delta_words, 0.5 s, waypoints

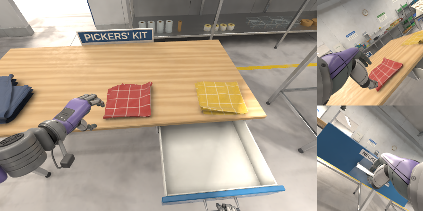R 232 687 36, -6 71 71, -6 -71 70, 0, tips 14 42 119, 21 59 127, 3 50 123, -12 52 121. L -208 419 285, 16 86 48, -27 50 -82, 59, tips 15 -10 124, 21 -84 125, 4 -84 125, -13 -84 122. Base. Head -5 52. Camera 1382, 0 79 62, 100 0 0

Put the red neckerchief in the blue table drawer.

R right 0 open 36t501479504i500515499m501522502r500515500 L right 0 open 1t500500500i500500500m500500500r500501500 B500500500 E499500
